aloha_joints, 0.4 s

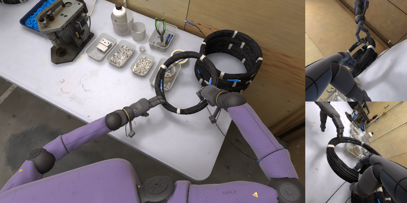R joints 59 119 -56 115 107 -36 -24, 421 -564 151, 8 -23 -97, 95 32 0, 22, tips 12 21 105, 26 59 107, 7 59 107. L joints 77 -22 -86 56 30 -9 30, 489 -355 69, 20 -64 -74, -20 71 -67, 83, tips 17 12 104, 26 -92 107, 7 -92 107. Torso joints 181. Camera 120 -230 940, 41 -13 -90, -29 -96 1
[1.343, -0.388, -1.503, 0.982, 0.528, -0.166, 0.525, 1.00, 0.017, 0.012, 0.104, 0.026, -0.092, 0.107, 0.007, -0.092, 0.107, 1.032, 2.080, -0.974, 2.002, 1.864, -0.628, -0.423, 0.27, 0.012, 0.021, 0.105, 0.026, 0.059, 0.107, 0.007, 0.059, 0.107, 0.181]

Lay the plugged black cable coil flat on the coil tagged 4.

[1.324, -0.386, -1.504, 0.971, 0.518, -0.149, 0.518, 1.00, 0.016, 0.011, 0.104, 0.026, -0.092, 0.106, 0.007, -0.091, 0.107, 1.039, 2.076, -1.005, 1.993, 1.863, -0.587, -0.422, 0.07, 0.025, 0.055, 0.091, 0.026, 0.037, 0.097, 0.007, 0.047, 0.103, 0.181]
